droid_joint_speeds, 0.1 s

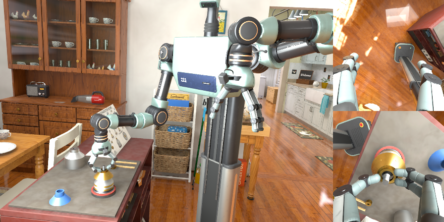R joints 6 3 90 4 -99 11, 439 -248 122, -6 2 -100, 98 -18 -6, 26, tips 0 -25 130, 12 18 131, -12 19 131. L joints 6 106 130 -74 85 -52, 359 374 500, 0 0 -100, 0 -100 0, 126, tips 0 75 145, 12 -74 147, -12 -74 147. Torso joints 938. Base. Camera 962 785 667, -64 -74 -21, -76 64 5

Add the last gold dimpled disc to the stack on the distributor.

[0.02, 0.00, -0.22, 0.00, 0.20, -0.01, 0.90, 0.000, 0.000, 0.000, 0.000, 0.000, 0.000, 0.000, 0.000, 0.000, -0.02, 0.05, 0.00, 0.03, -0.05, -0.01, 0.00, 0.000, 0.000, 0.000, 0.000, 0.000, 0.000, 0.000, 0.000, 0.000, 0.000, 0.000, 0.000, 0.00]
